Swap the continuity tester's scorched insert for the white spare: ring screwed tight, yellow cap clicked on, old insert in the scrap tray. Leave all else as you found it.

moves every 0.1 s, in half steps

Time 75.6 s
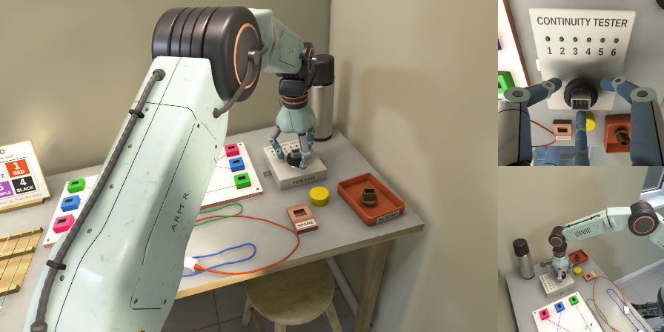C537 R518623417500600501599500484064t500460647i535520646m466520646e486529342

R500500500498392500500
R500500500500392502500
R500500500500390502500
R502500500500392500500
R500500500500390500500
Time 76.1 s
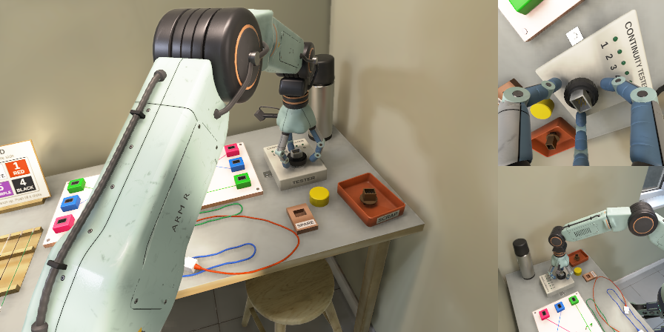C537 R518623417500600500572500570064t500460647i535520646m465520646e486530343

R500500500500392500500
R500500500500392500500
R500500500500390502500
R500500500500390502500
R500500500500392500500
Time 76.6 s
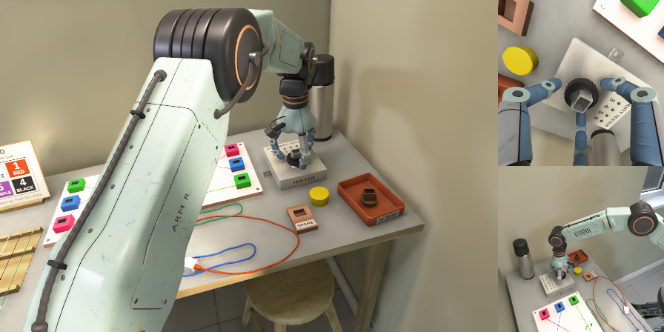C537 R518623417500600500476500597064t500460647i535520646m465520646e487530343

R500500500500392500500
R500500500500390500500
R500500500502392502500
R500500500502390502500
R500500500500390500500
